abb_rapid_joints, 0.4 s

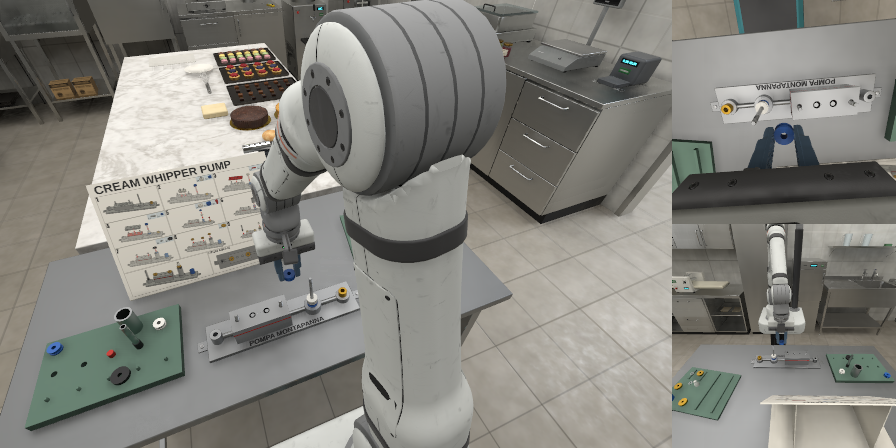R joints -7 10 127 1 42 7, 444 52 163, 0 1 -100, 0 100 1, 24. Torso joints 578. Base. Camera 0 119 715, 68 -27 -68, -37 -93 0
MoveAbsJ [-7.5,10.4,127.2,0.5,42.2,7.0], vmax, fine, tool0;
g_MoveTo 24.1;
Set_torso [578.1];
Set_base [0.0,0.0,0.0];

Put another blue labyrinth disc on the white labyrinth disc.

MoveAbsJ [-1.2,10.1,129.6,-0.1,40.2,1.2], vmax, fine, tool0;
g_MoveTo 14.7;
